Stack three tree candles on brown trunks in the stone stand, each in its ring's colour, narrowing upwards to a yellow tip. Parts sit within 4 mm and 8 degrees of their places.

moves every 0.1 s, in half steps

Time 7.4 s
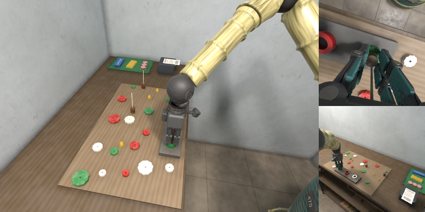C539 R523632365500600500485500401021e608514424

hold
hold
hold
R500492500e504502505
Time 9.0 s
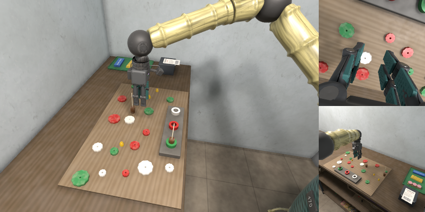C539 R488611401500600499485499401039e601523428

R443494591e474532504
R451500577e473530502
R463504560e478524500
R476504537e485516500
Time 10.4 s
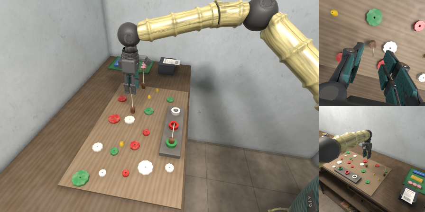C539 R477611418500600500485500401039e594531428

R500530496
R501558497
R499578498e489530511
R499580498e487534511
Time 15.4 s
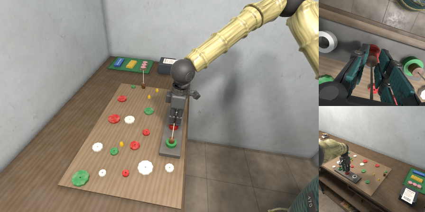C539 R527631390500600500485500401021e623520438

R500508500
R499508498
hold
Re500506504
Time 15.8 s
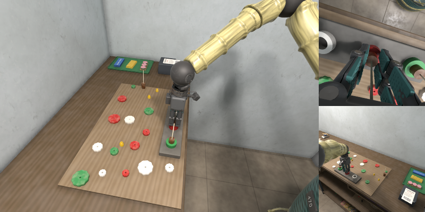C539 R527632390500600500485500401021e622520438

hold
R502502499
hold
R502502499500500500514
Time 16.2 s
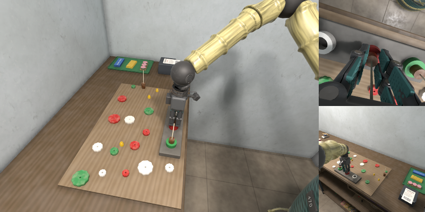C539 R527632390499600500485500401021e622521438

hold
R500500500
hold
R497492499
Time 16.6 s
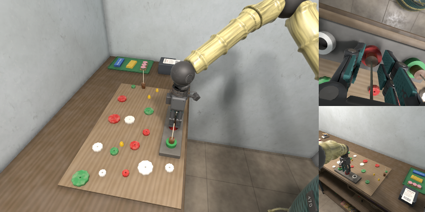C539 R527632390500600500485500401036e623521439

R497482499
R486474501
R467472504
R451474517500500500504e477504492
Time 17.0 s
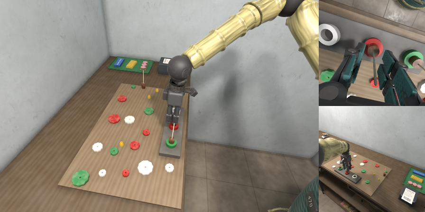C539 R522627391500600500485500401036e622519437

R446476536e478512498
R450478558e487516505
R453478578e493518509
R458478590e500522515
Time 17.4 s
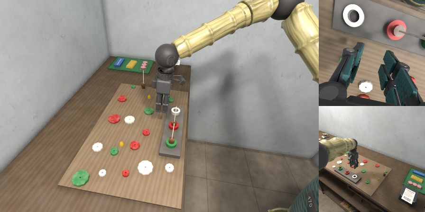C539 R511622405500600500485500401040e619522438

R463478596502500499500e500522515
R465478597e499520513
R465478597e495520510
R466478595e493520509
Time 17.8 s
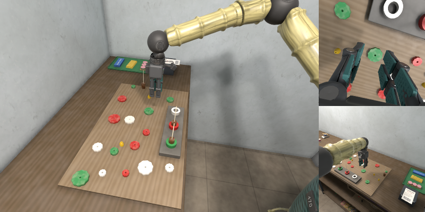C539 R503617426501600499485500401040e618527441

R466478595e488520507
R464478596e483520505
R464480596
R464480596
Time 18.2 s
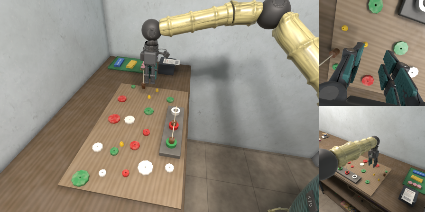C539 R496613447501600499485499401040e614532442

R464482596
R464484596e464532497
R469492590
R472498576
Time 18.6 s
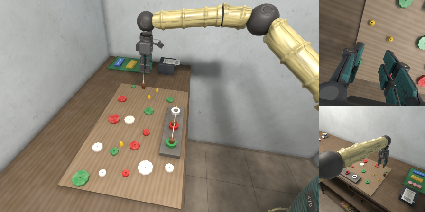C539 R489610467501600499485499401040e606539441

R477502556
R486504536
R493504520
R495502510
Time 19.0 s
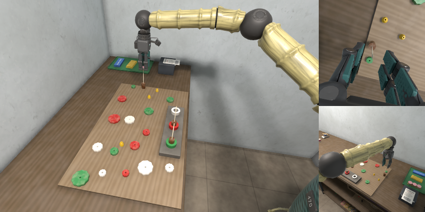C539 R486611475500600500485500401040e601543440

hold
hold
hold
R500498500
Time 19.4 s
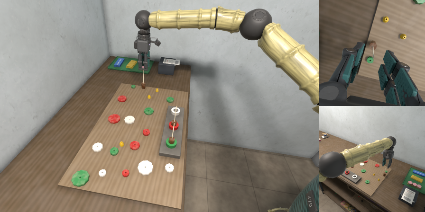C539 R486611475500600500485500401040e600543440

R500506500
R499518498
R500542496
R500568494e501528513
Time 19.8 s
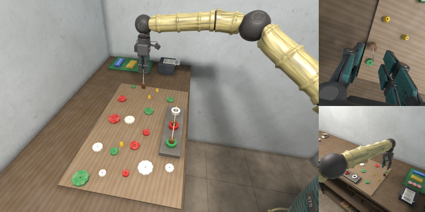C539 R486618475500600500485500401040e600545441

R498580494e500536515
R499576496
R500562496
R500546496
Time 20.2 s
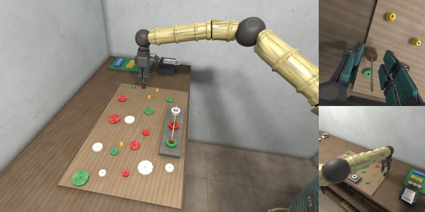C539 R486632474500600500485500401040e599551443

R499534498
R500522500
R500512500
hold
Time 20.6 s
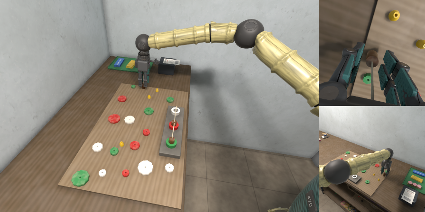C539 R486638474500600500485500401040e599553443

hold
R499498498500500500477
hold
hold
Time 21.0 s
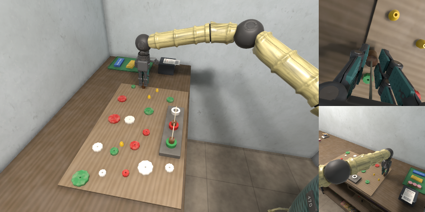C539 R486638474500600500485500401022e599553443

hold
hold
R501498497500500500491
hold
hold
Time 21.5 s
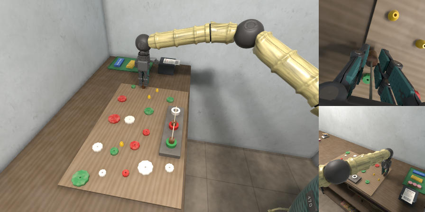C539 R486638474500600500485500401021e599553443

hold
R500486500
R502474495
R516462476
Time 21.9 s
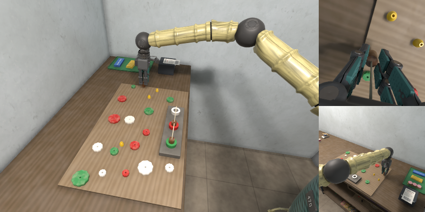C539 R486634473500600500485500401021e599552443

R534460455e546460512
R551464433e565454517
R562476418e570452515
R566482412e570454513
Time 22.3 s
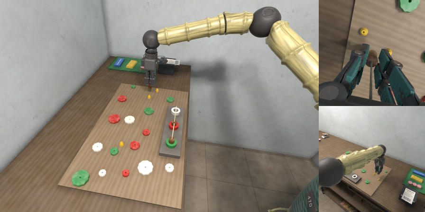C539 R498628458500600501485501401021e612542446

R567484409e565460511
R567486407e561462508
R569490408e558466505
R567492409e553470503
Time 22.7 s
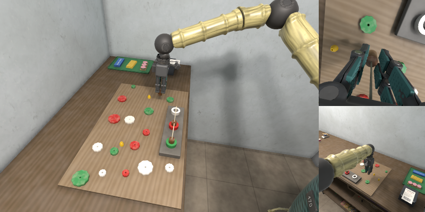C539 R510626441500600501485501401021e625533448

R567496409e548474503
R566500410e541476501
R563504415e536480499
R550506431e525486499
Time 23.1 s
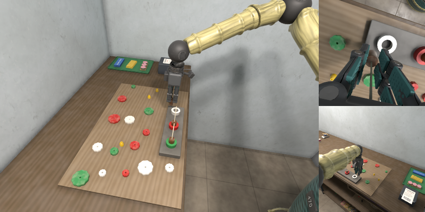C539 R526626421500600501485501401021e635528448

R535506452
R521504470
R512502480
R505500490
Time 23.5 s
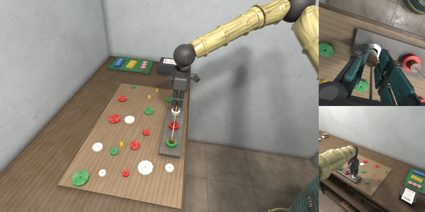C539 R530626415500600500485500401021e637526447

hold
hold
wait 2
R501504497
R501508497
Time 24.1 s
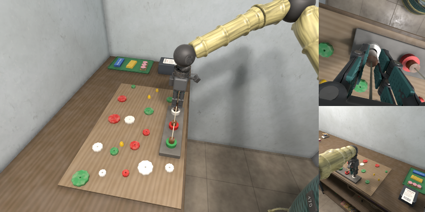C539 R530627415500600500485500401021e637526447

R501510497
R499510498
R500510500
R500510500
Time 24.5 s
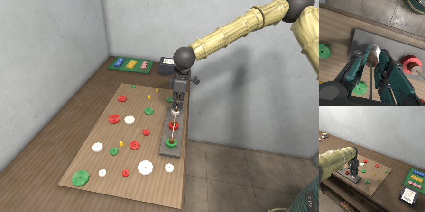C539 R530629414500600500485500401021e636526448

R500510500
R499508498
R501508497
R501508497
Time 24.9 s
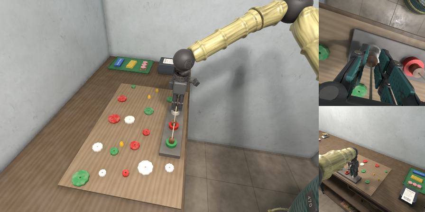C539 R530631414500600500485500401021e636527448

R500508500
R500506500e500510506
hold
hold
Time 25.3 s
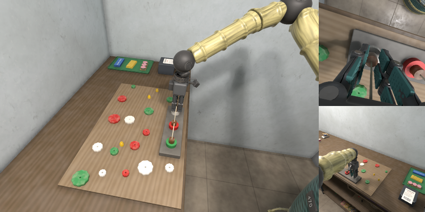C539 R530632414500600500485500401021e636528448

R500502500500500500514
hold
hold
hold
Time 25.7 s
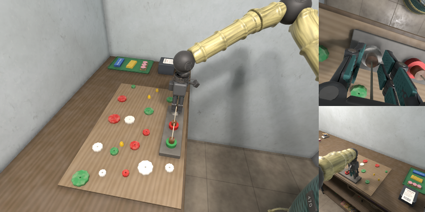C539 R530633414500600500485500401035e636528448

R499498498
R497488499
R491476499
R475470501
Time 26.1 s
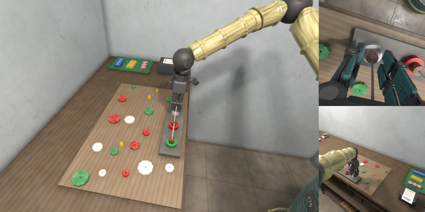C539 R530630415500600500485500401036e636527448

R455470500500500500531
R437480486e449494479
R429490466e431496471
R424498444500502500500e418494461
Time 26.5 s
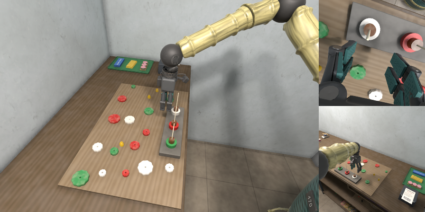C539 R515626410500600500485500401067e625526443

R424500427e415492454
R425502418501502502500e416494451
R429502418e419496448
R429502418e421500447
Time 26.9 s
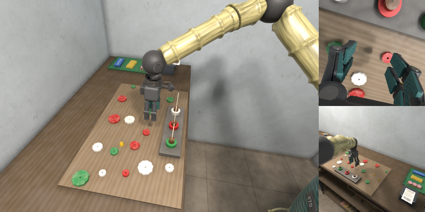C539 R499626393500600500484500401066e606524432

R431504417500502500500e422504445
R431504418e423506442
R431504417499502503500e427510440
R429502418499502503500e429512440
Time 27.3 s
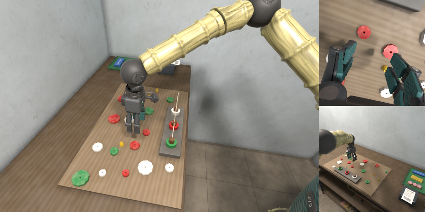C539 R484627375500600500482500402066e589526419

R429504418e429516435
R428506416501502502500e431518433
R430508416501504502500e432524432
R432508419
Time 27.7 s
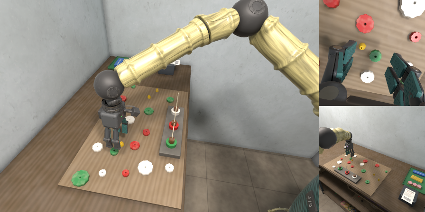C539 R468628357500600501480501402066e574530404

R432512419
R430514420e439536427
R430518420498502501500e440546429
R434520425e443546426
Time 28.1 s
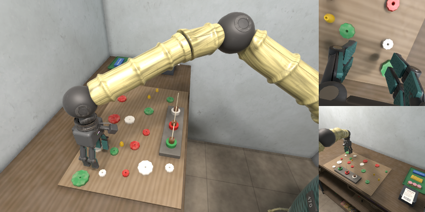C539 R453632340501600500479500402066e560538388

R438522430e450546427
R451520442e461538440
R465514460e474528456
R479508478e485518474
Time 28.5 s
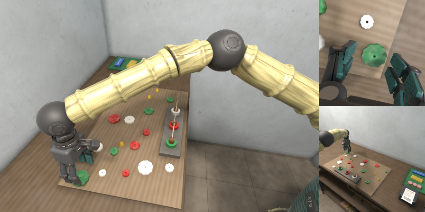C539 R443635329501600500479500402066e551547374

R489506487e492512486
hold
R499500498
hold
hold
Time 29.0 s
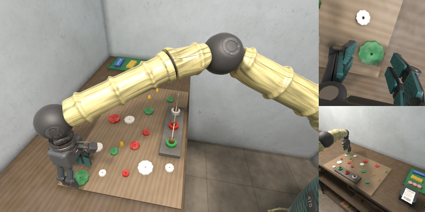C539 R442636327500600500479500402066e550548372

hold
hold
hold
R501500502
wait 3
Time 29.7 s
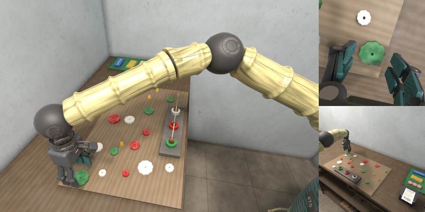C539 R442636328500600500479500402066e550548372

R500508500
R502520499
R502530499
R502532499
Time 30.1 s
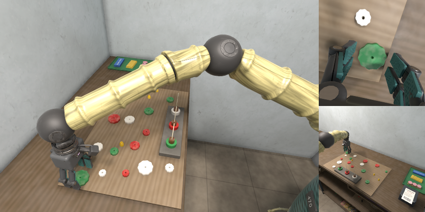C539 R443641328500600500479500402066e549550373

R500524500
R500516500
hold
hold
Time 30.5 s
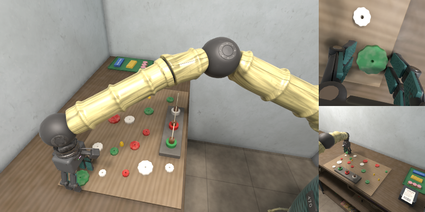C539 R443644328500600500479500402067e549551372

R500500500500498500482
hold
hold
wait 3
R503488501500502500490
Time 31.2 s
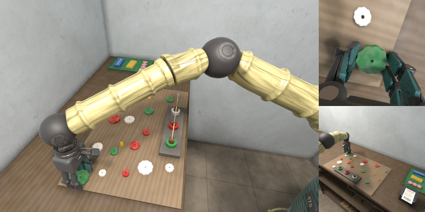C539 R443644328500600500480500402054e549551372

R505474502
R523456510e520466522
R544444519e533448541
R566442532500498500500e546434557
